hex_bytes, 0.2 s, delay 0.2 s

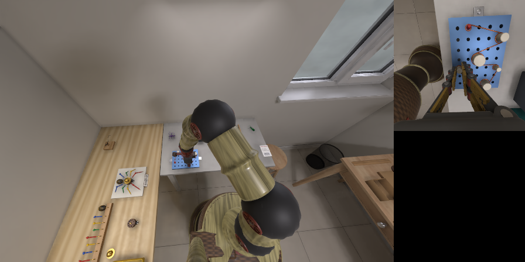R -54 911 347, 0 100 0, -8 0 100, 13. Base. Camera 951, 0 82 57, 100 0 0

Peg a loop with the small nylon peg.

8058087A6800800800F13800800800
